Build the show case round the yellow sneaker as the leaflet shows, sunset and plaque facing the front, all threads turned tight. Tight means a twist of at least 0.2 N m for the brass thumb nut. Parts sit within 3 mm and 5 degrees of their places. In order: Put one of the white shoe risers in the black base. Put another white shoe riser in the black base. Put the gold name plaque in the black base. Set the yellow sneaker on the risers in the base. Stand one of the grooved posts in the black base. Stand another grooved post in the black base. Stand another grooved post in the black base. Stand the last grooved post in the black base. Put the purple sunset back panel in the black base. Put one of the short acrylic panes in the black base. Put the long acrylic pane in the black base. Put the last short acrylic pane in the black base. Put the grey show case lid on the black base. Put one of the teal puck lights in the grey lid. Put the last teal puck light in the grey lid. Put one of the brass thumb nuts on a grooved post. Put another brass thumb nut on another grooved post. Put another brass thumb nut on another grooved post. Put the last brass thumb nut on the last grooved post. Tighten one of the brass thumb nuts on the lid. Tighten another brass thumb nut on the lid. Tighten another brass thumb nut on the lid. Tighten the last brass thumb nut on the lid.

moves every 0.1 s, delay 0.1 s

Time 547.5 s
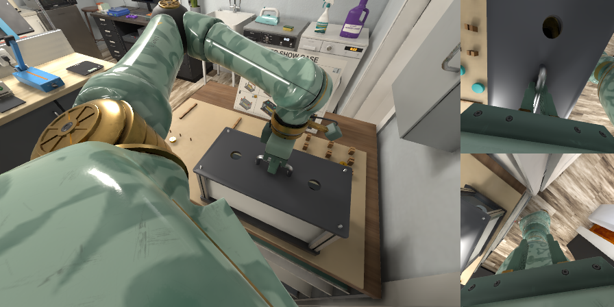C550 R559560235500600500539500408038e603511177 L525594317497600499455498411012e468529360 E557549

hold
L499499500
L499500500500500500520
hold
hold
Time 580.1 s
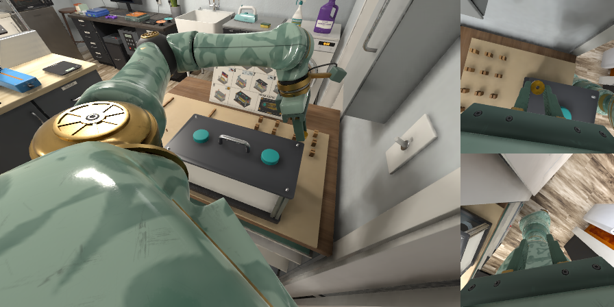C550 R559560235500600500539500408038e603510177 L546585337536592484459500409026e456542360 E557549

L500505501e499498500
L500505500
L500504500
L499505500
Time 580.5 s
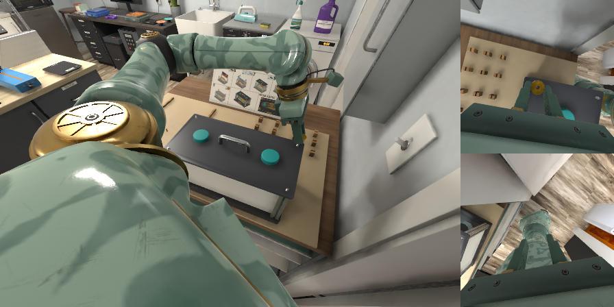C550 R559560235500600500539500408038e603510177 L546588337536592484459500409026e456542360 E557549

L500505500
L500505500
L500505500
L499505499
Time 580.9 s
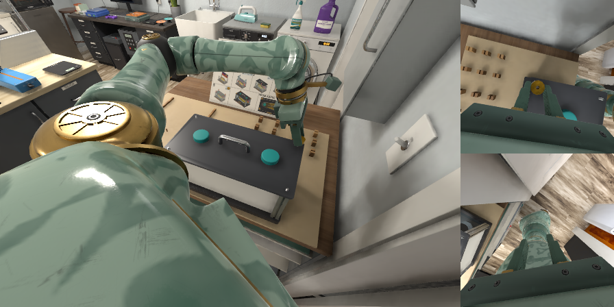C550 R559560235500600500539500408038e603510177 L546590338536592484459500409026e456543360 E557549

L499505499
L500504500
L500503500
L500503500
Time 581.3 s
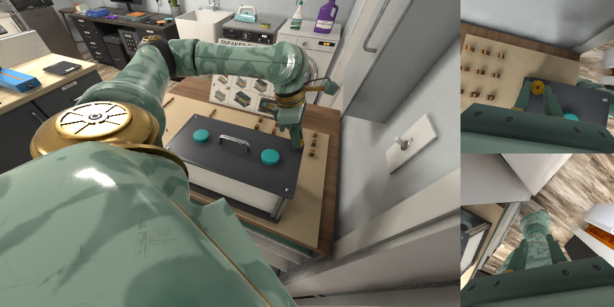C550 R559560235500600500539500408038e603510177 L546592337536592484459500409026e456544360 E557549

hold
L500500500
hold
hold
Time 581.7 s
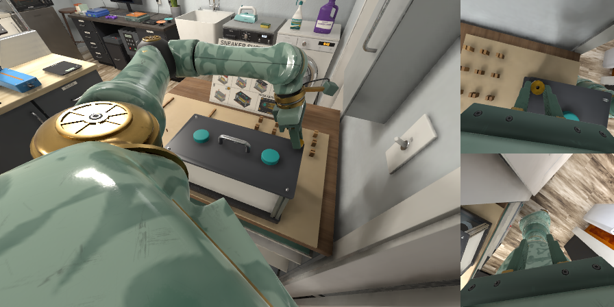C550 R559560235500600500539500408038e603510178 L546592337536592484459500409026e455544360 E557549

hold
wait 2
L500500500500500500514
hold
hold
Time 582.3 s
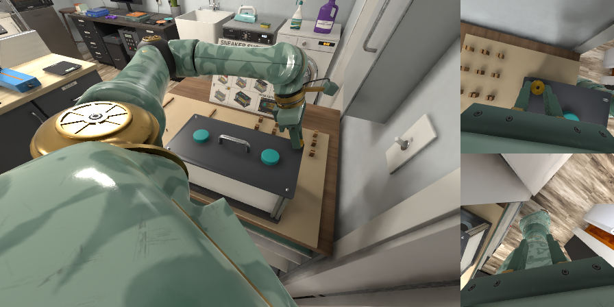C550 R559560235500600500539500408038e603510177 L546592337536592484459500409040e455544360 E557549

hold
L500499500
L500495500
L500489500
L496480502501502501500
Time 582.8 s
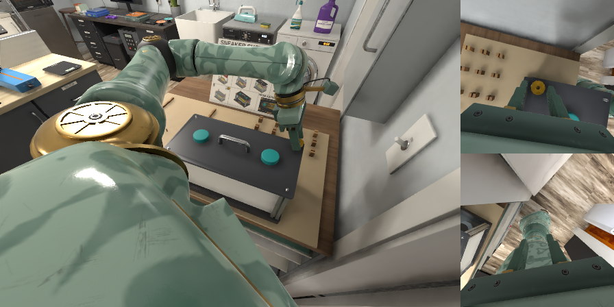C550 R559560235500600500539500408038e603510177 L546592337536592484459500409040e455544360 E557549

L491471505501504502504
L479471513501506503500
L466477522502509504500
L459486527502510504500
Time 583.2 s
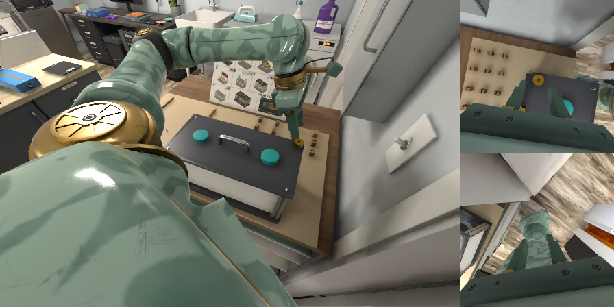C550 R559560235500600500539500408038e603510178 L540580342531593483453500412044e449539359 E557549

L455493530502510504500
L455497530503509504500
L455499530503509504500
L454500531503510505500
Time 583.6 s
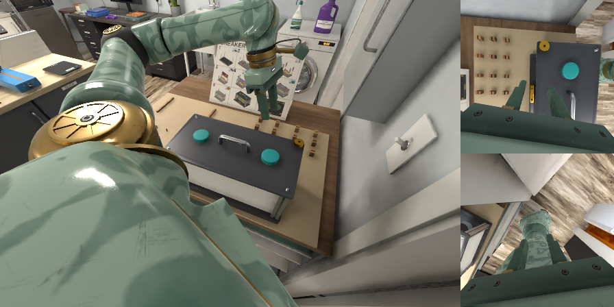C550 R559560235500600500539500408038e603510177 L521577355524596483441501420044e436538355 E557549

L454501531503510505500
L454502531503510504500
L455503531504509504500
L455507531504509504500
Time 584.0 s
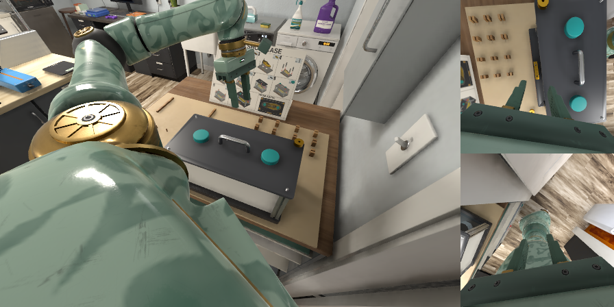C550 R559560235500600500539500408038e603510177 L501577368516597484429500429044e425538350 E557549

L456512530504510504500
L458519529504510504500
L461524527505509504500e487503492
L464531524505509503500e488504492
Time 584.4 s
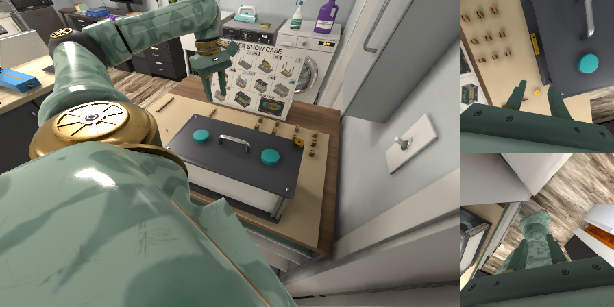C550 R559560235500600500539500408038e603510177 L485582380510599487421500439044e420537346 E557549

L468537522505509503500e492504495
L474543518505509503500
L480547515505509503500
L486547511505509502500
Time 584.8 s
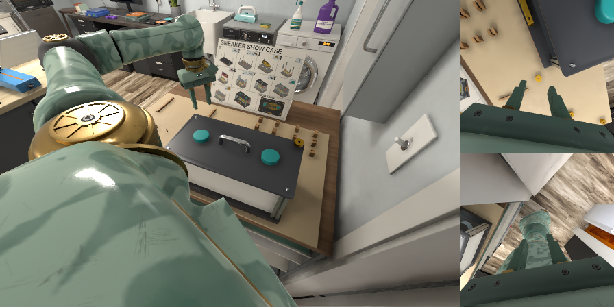C550 R559560235500600500539500408038e603510177 L471601390504600493412500452044e417539344 E557549

L491545507505509502500
L495539504504507502500
L498532501503506501500
L500523500502504500500
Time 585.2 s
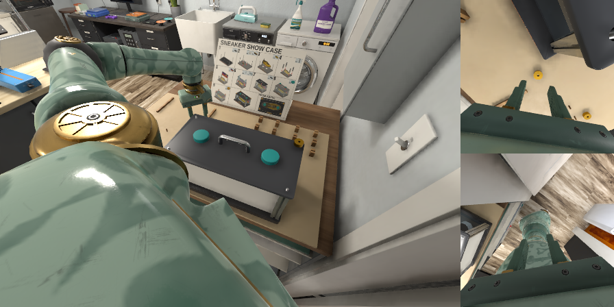C550 R559560235500600500539500408038e603510177 L467617393501600498408500462044e418540345 E557549

L500515500502502500500
L500508500
L500504500
L500501500
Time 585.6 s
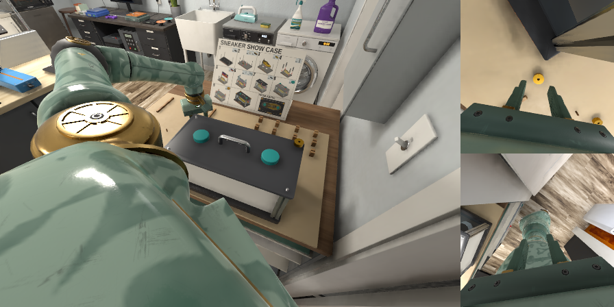C550 R559560235500600500539500408038e603510177 L467625393500600500406500466044e420541346 E557549

hold
hold
L500503499
L500508498
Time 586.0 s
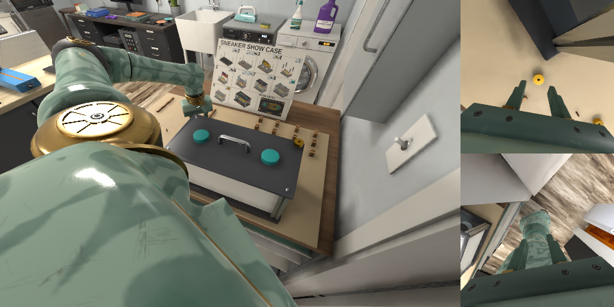C550 R559560235500600500539500408038e603510177 L467625393500600500406500465044e420541346 E557549

L499515498
L499519498
L500518498
L500515499
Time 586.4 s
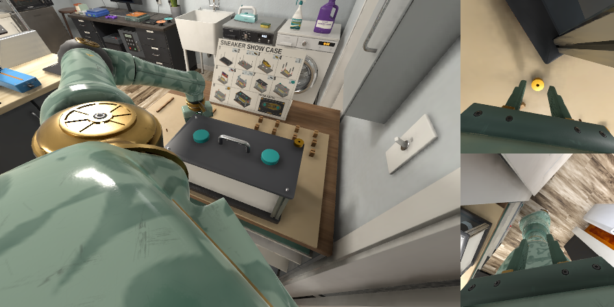C550 R559560235500600500539500408038e603510177 L467633392500600500406500465044e423542348 E557549

L499510500
L499505500500500500460
L500501500500500500460
L500498500500500500473
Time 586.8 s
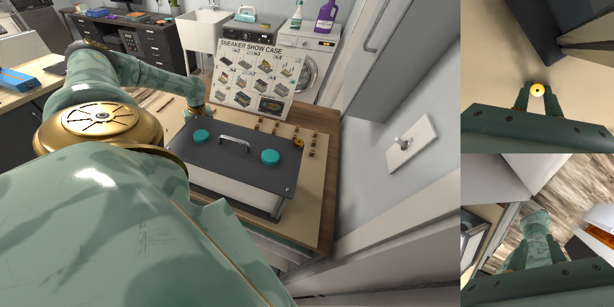C550 R559560235500600500539500408038e603510177 L467636393500600500406500465025e424542349 E557549

hold
hold
hold
L500498499
L500496499
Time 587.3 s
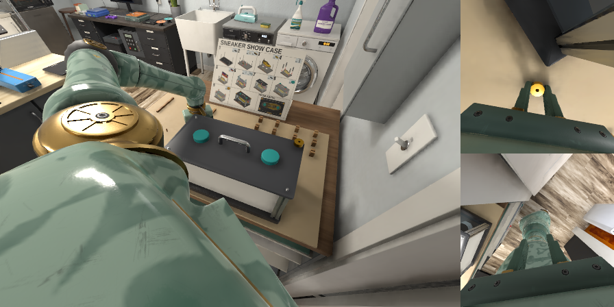C550 R559560235500600500539500408038e603510177 L467636392500600500406500465025e424542348 E557549

L500493500
L500489500
L500477500
L500465499
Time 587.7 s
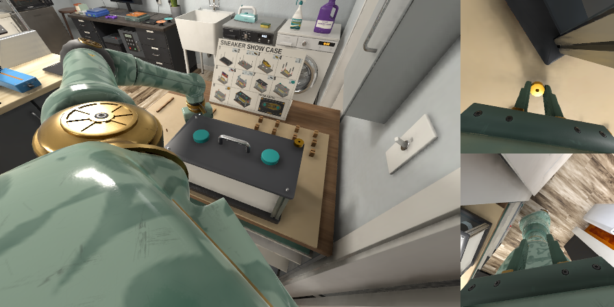C550 R559560235500600500539500408038e603510177 L467632392500600500406500466025e423542348 E557549

L500455499e485497490
L500448499e486499490
L500446500e490499492
L501447499
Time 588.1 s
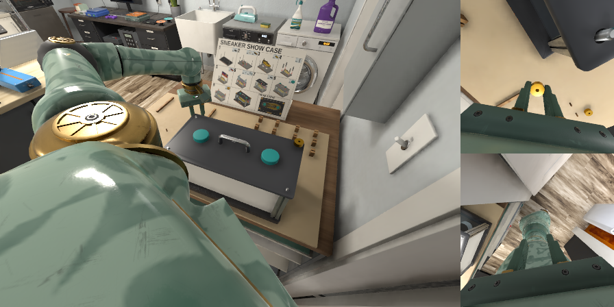C550 R559560235500600500539500408038e603510177 L467611392501600500406501466025e416540343 E557549

L506449491499502500500
L513453483499504500500
L520463472499505500500
L526472464499506500500
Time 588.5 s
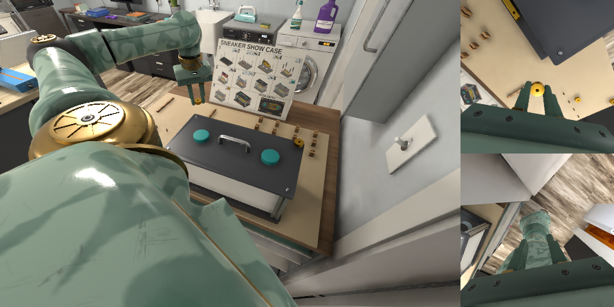C550 R559560235500600500539500408038e603510177 L470590388501600500405501469025e414538341 E557549

L529481459499506500500
L531487457499505500500
L532491455499505500500e511501509
L533493455499505500500e515503512
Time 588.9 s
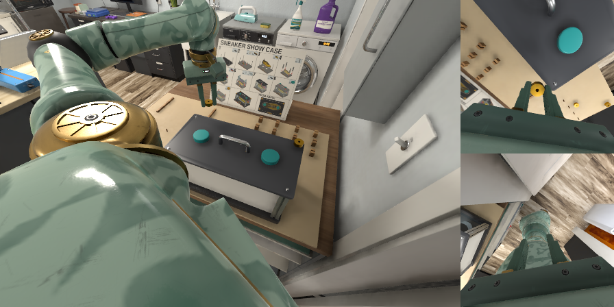C550 R559560235500600500539500408038e603510178 L482583370500600501403500477025e415537342 E557549

L533493455499505500500
L532493455499505500500
L532494454499505500500
L533494454499505500500
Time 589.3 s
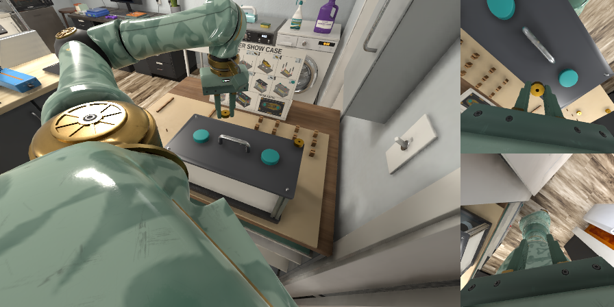C550 R559560235500600500539500408038e603510177 L496580351500600501401500484025e423537348 E557549

L533494454498505500500
L532494454498505500500
L532494454499505500500e554495516
L532494454499505500500
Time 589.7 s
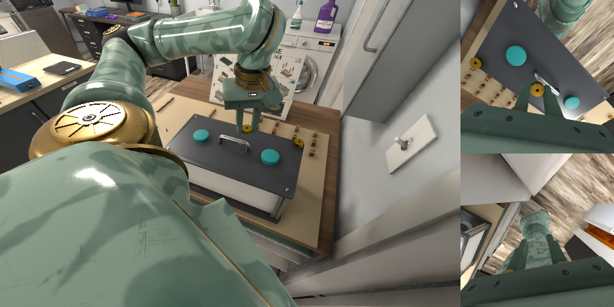C550 R559560235500600500539500408038e603510177 L511577330500600500400500492025e447538358 E557549

L532494454499505500500
L531496454499506500500
L530501457499505500500
L527507461499504499500
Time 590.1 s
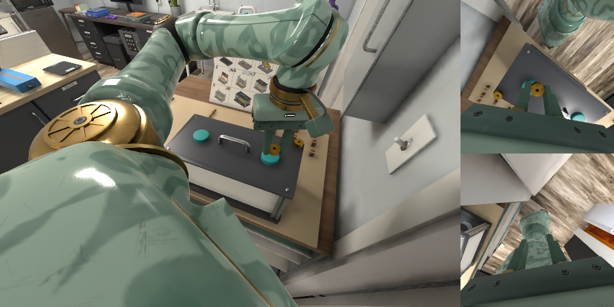C550 R559560235500600500539500408038e603510178 L523575313500600501400500499025e467535360 E557549

L520514470499504499500
L513519480499503500500
L506518489499502500500
L502514495
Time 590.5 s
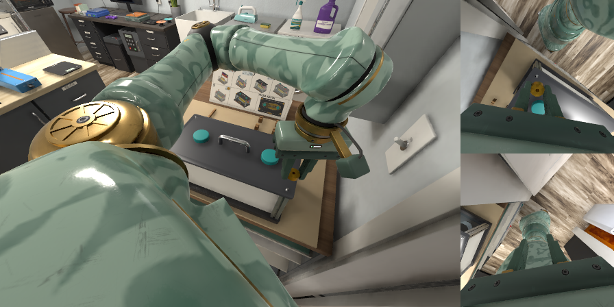C550 R559560235500600500539500408038e603510178 L531582302500600500400500504025e485537358 E557549

L500508498
hold
L500501500
hold
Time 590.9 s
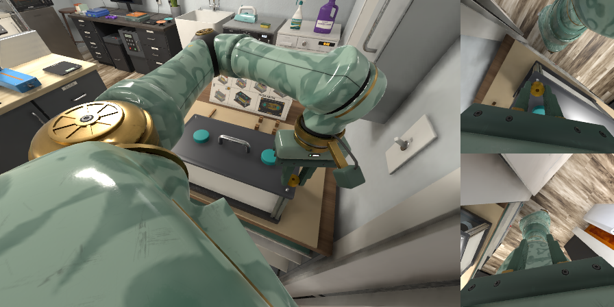C550 R559560235500600500539500408038e603511177 L531585302500600500400500505025e486540358 E557549

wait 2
L499500500
L499503500
L499505500
L499505501
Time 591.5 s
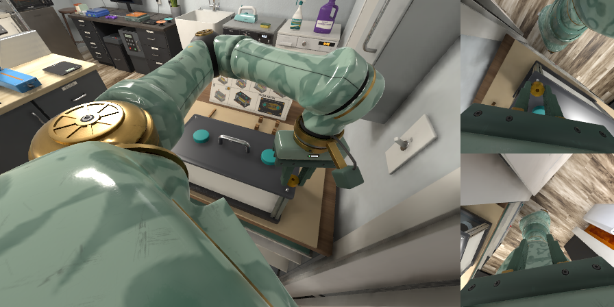C550 R559560235500600500539500408038e603511177 L531586302500600500400500505025e486541358 E557549

L499505501
L499505500
L500505500
L500506500
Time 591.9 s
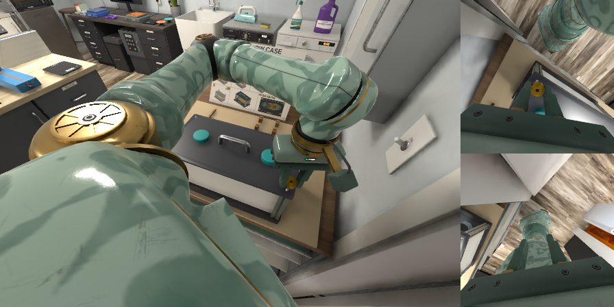C550 R559560235500600500539500408038e603511177 L531588302500600500400500505025e485542358 E557549

L499506500
L499505500
L500505500
L500505500
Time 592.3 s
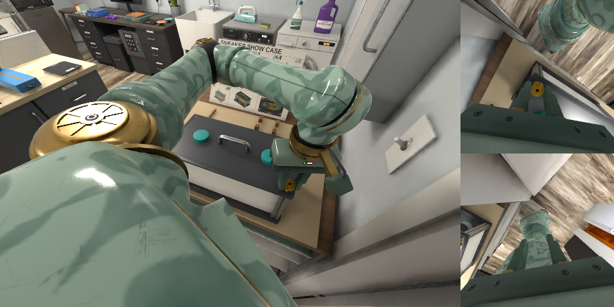C550 R559560235500600500539500408038e603511177 L531591302500600500400500505025e485544358 E557549

L500504499
L500503500
L499503500
L499503500
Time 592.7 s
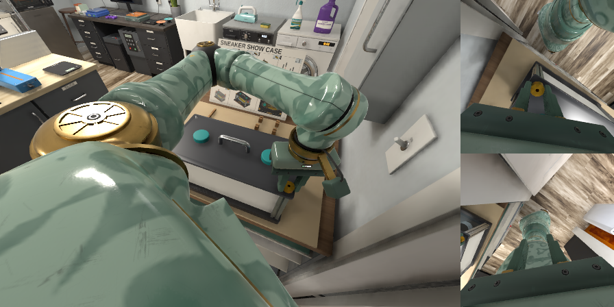C550 R559560235500600500539500408038e603511177 L531593302500600500400500505024e485546358 E557549

hold
hold
hold
hold
L499502499
hold
hold
L499501499
L499500499500500500516
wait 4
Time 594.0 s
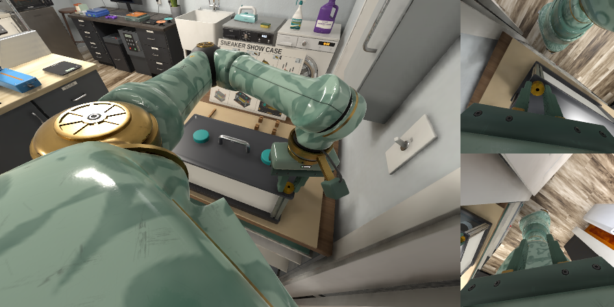C550 R559560235500600500539500408038e603510177 L531593302500600500400500505024e485546358 E557549

hold
L500499500
L500495500
L500488500
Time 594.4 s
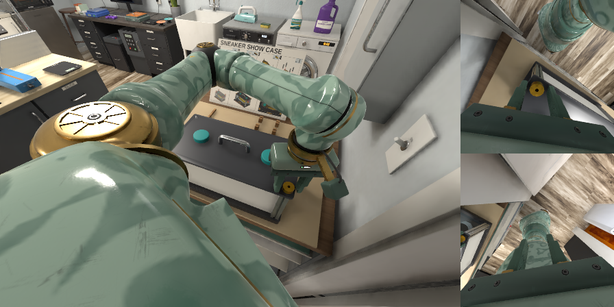C550 R559560235500600500539500408038e603511177 L531593302500600500400500505040e485546358 E557549

L500478500
L500470500e503482500
L500465499e503476499
L500465499e502472498
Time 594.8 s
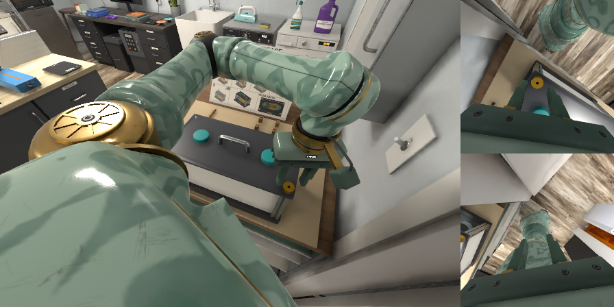C550 R559560235500600500539500408038e603510177 L531582302500600500400500505040e485537358 E557549

L500469500e501477498
L499476500
L499484500
L500490500
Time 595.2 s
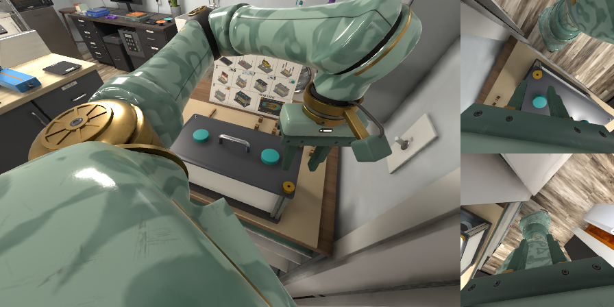C550 R559560235500600500539500408038e603510177 L531571302500600500400500505040e485530357 E557549

L500495499
hold
L500500500
hold
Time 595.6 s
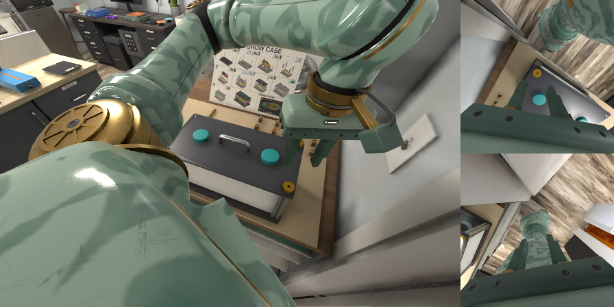C550 R559560235500600500539500408038e603510177 L531568302500600500400500505040e485528357 E557549

hold
hold
B499502501
B497507504
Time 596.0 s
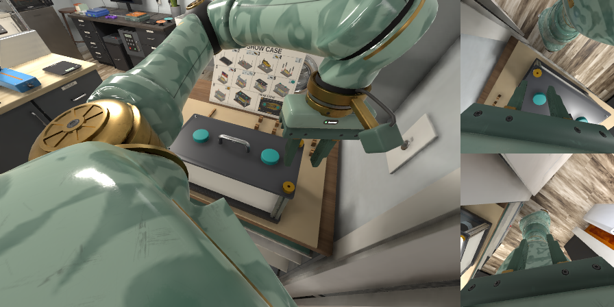C550 R559560235500600500539500408038e603510177 L531568302500600500400500505040e485528357 E557549

B494513507
B490520511
B487527515
B485533518
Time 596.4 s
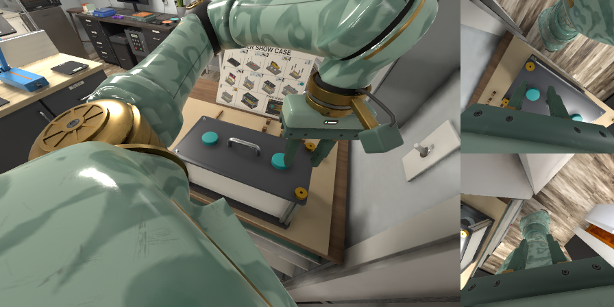C549 R559560235500600500539500408038e603510176 L531568302500600500400500505040e487528356 E557549

B483537520
B481539521
B480540522
B480541523
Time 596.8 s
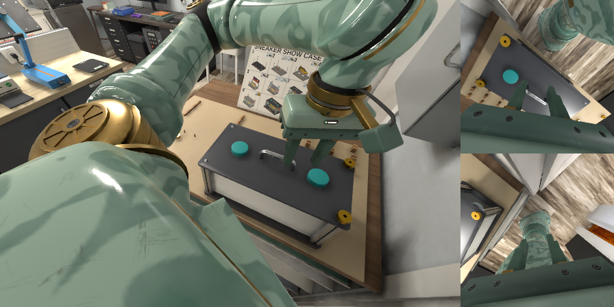C550 R559560235500600500539500408038e604510175 L531568302500600500400500505040e488528355 E557549

B481540523
B482538521
B484534519
B486530516
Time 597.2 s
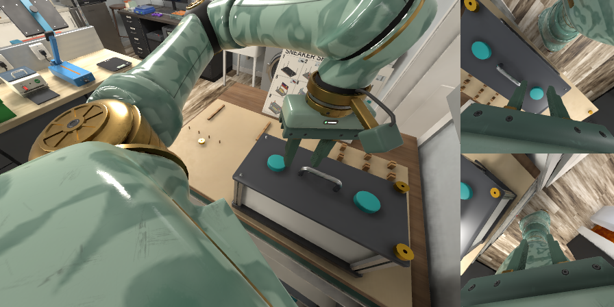C550 R559560235500600500539500408038e604510175 L531568302500600500400500505040e488528355 E557549

B488524513
B491518510
B495510506
B498504502
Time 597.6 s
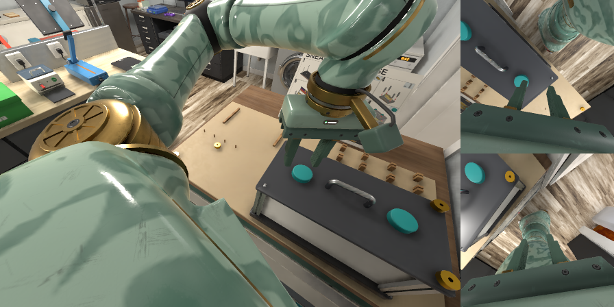C550 R559560235500600500539500408038e604510176 L531568302500600500400500505040e487528356 E557549

B499505503
B497512506
B495521511
B493529515
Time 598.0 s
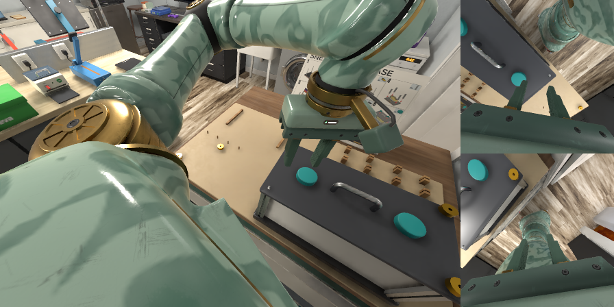C549 R558560235500600500539500408038e602510177 L531568302500600500400500505040e486528357 E557549

B491534518
B489538520
B489542522
B488545523
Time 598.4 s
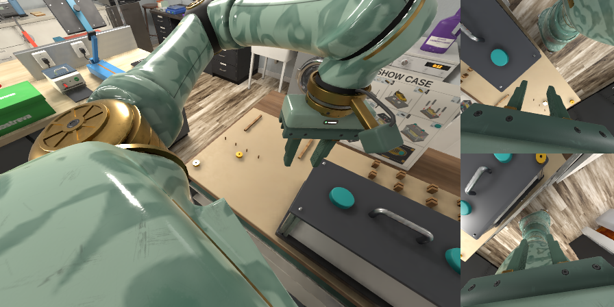C549 R559560235500600500539500408038e604510175 L531568302500600500400500505040e488528355 E557549

B488545523
B488544523
B489542522
B490538520
